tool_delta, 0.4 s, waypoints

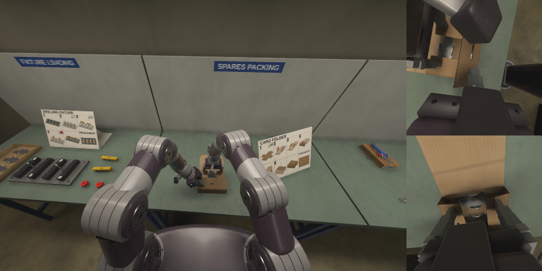R 60 781 465, 0 100 0, 100 0 -2, 94. L -5 750 366, 50 87 -2, -2 -1 -100, 0. Base. Camera 1706, 0 70 72, 100 0 0

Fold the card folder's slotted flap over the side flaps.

R499500502500499500500 L488493521500500500501 B500500500
